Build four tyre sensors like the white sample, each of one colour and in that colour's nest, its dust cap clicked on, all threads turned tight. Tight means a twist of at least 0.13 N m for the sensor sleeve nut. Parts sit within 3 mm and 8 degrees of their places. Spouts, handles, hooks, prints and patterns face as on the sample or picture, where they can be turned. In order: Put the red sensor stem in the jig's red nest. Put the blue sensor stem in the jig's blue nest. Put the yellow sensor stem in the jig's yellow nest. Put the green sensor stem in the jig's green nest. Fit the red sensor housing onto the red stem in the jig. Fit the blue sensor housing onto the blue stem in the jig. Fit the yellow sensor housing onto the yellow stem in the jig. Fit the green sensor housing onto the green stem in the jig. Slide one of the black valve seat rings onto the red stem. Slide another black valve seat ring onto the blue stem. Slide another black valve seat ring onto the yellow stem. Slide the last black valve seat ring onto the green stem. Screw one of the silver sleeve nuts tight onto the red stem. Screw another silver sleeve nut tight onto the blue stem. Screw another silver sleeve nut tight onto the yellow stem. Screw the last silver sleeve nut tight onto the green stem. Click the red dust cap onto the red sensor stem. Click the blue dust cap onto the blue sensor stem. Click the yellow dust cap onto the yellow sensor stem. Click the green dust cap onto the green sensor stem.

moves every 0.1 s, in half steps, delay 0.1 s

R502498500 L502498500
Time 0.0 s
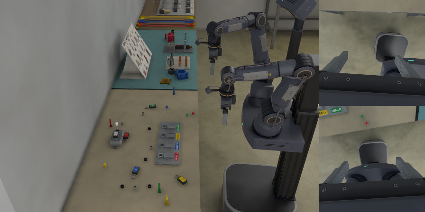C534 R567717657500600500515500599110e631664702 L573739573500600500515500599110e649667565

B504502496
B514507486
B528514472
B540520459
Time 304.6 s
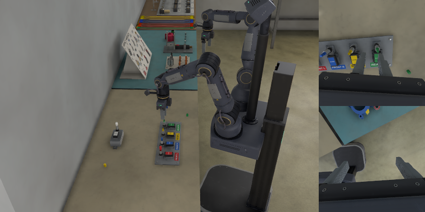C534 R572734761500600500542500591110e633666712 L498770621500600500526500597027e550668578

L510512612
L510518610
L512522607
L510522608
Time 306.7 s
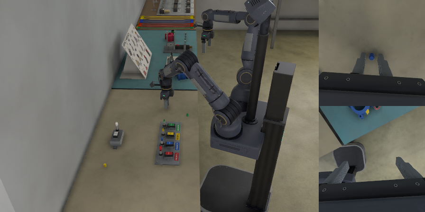C534 R572734761500600500542500591110e633666712 L503791674500600500526500597027e529684617

L502502498
hold
L502498498500500500489
hold
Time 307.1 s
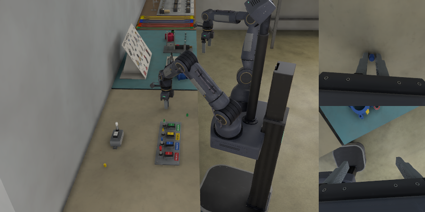C534 R572734761500600500542500591110e633666712 L503792673500600500526500597012e528684618

hold
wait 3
L500482492500498500500
L499466480
L497454452500496500500
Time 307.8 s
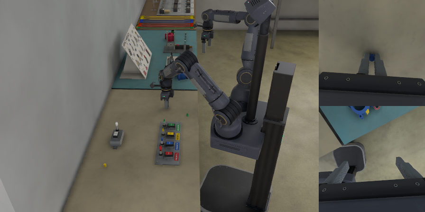C534 R572734761500600500542500591110e633666712 L502789673500600500525500597011e530682616

L496452424500494500500
L493452402500494500500
L492458394500494500500
L492460392
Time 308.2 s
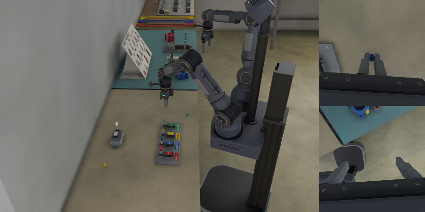C534 R572734761500600500542500591110e633666712 L502781660500600500522500598011e534677605

L492460394500496500500
L492462392500494500500
L494466392500494500500
L494476392498494498500
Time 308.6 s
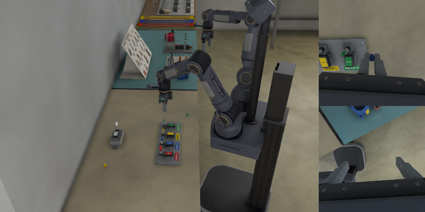C534 R572734761500600500542500591110e633666712 L500773638500600501518499598011e542671588

L492486388498494498500
L492492388500494500500
L492494386500494500500
L492494386
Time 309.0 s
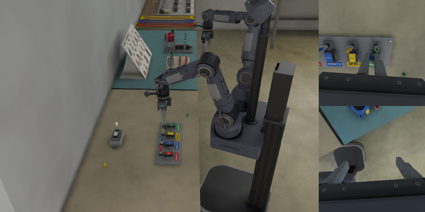C534 R572734761500600500542500591110e633666712 L498769613500600501514499599011e553668575

L492496386498496500500
L492504392498494502500
L495514402498494502500
L496520428500496500500
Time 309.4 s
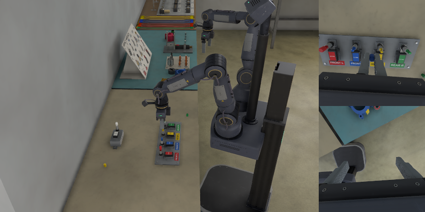C534 R572734761500600500542500591110e632666712 L496770590500600500510500599011e558668571

L498518458500496500500
L499510482
hold
L502500500
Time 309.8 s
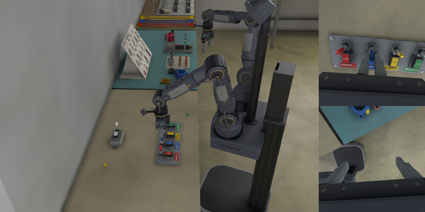C534 R572734761500600500542500591110e632666712 L495773582500600500508500600011e557668570

hold
hold
L502504498
L502510498
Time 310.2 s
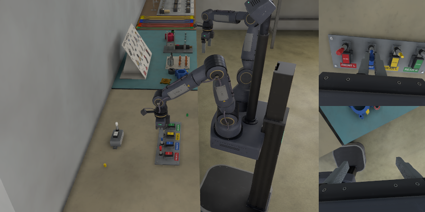C534 R572734761500600500542500591110e632666712 L495773582500600500508500600011e557668570

L502514500
L502512500
L502512500
L502514498
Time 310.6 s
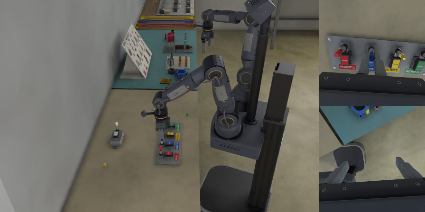C534 R572734761500600500542500591110e632666712 L495776582500600500508500600011e555668571

hold
L502504500
L502502500
hold
hold
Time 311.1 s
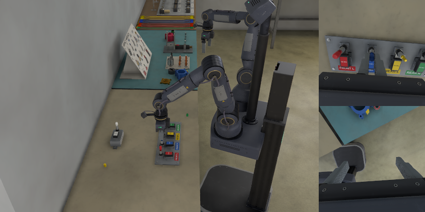C534 R572734761500600500542500591110e632666712 L495777582500600500508500600011e554669571

L502510500
L502520500
L502528498
L502536498
L502538498
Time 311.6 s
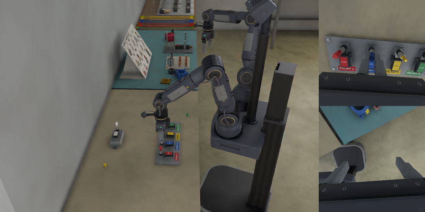C534 R573734761500600500542500591110e632666712 L495778582499600500508500600011e554669571

hold
hold
hold
L504518498
L504506498
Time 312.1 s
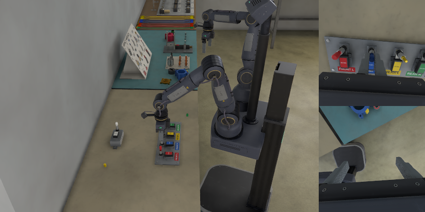C534 R573734761500600500542500591110e632666712 L495778582499600500508500600011e554669571

L504498500
L502494500
L502492500
hold
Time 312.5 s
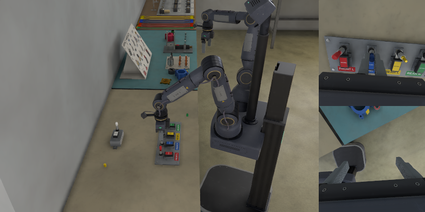C534 R572734761500600500542500591110e632666712 L495778582500600500508500600011e554669571

hold
hold
L504502498
L504504498500500500516
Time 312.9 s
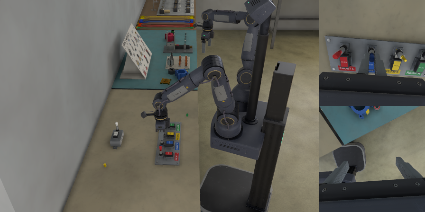C534 R572734761500600500542500591110e633666712 L495777582500600500508500600011e554669571

L502504500
L502502500
hold
hold
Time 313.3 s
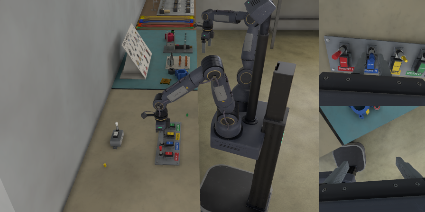C534 R572734761500600500542500591110e633666712 L495778582500600500508500600027e554669571

hold
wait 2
L500480498
L496460496
L477446489
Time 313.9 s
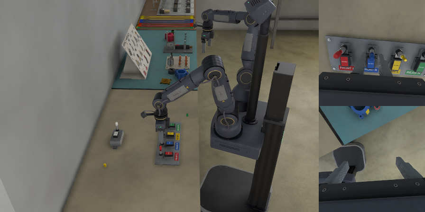C534 R572734761500600500542500591110e633666712 L495776582500600500508500600027e555669571

L455446477500500502500
L426464464500500506500
L407488455500500508500
L397508452500500508500
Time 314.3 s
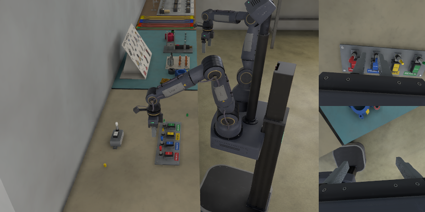C534 R572734761500600500542500591110e632666712 L481767576497600500508500600027e551670571

L397518450500500508500
L397522448501500510500
L397522448501500510500
L397522450501500510500
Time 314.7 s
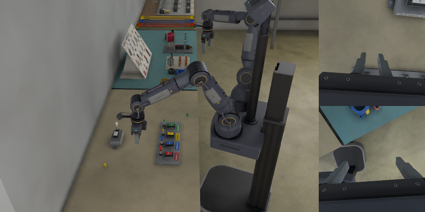C534 R572734761500600500542500591110e633666712 L459771565491600501508500600027e534679571

L397522452501500510500
L395522450501500510500
L399522452501500510500
L401526453501500510500
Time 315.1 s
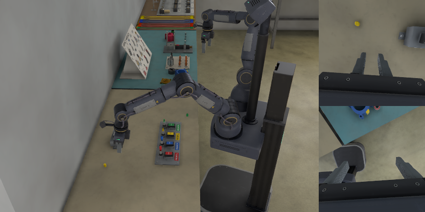C534 R572734761500600500542500591110e633666712 L440775556487599502508499600027e523689570

L409528457499500510500
L436526470500500508500
L463520482500498508500
L484510493
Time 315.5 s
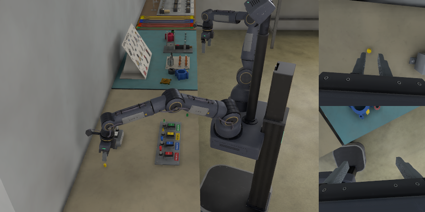C534 R572734761500600500542500591110e633666712 L424781549481598502509499600027e510708568

hold
hold
L502498500
L502500500
L504510498
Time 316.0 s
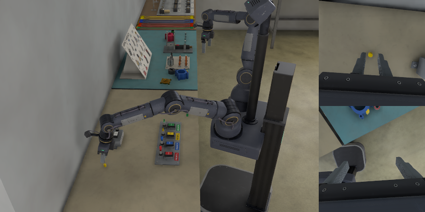C534 R572734761500600500542500591110e633666712 L422782548479598502508500600027e509711567

L506522496
L506534496
L504538498500502500490
L502530500
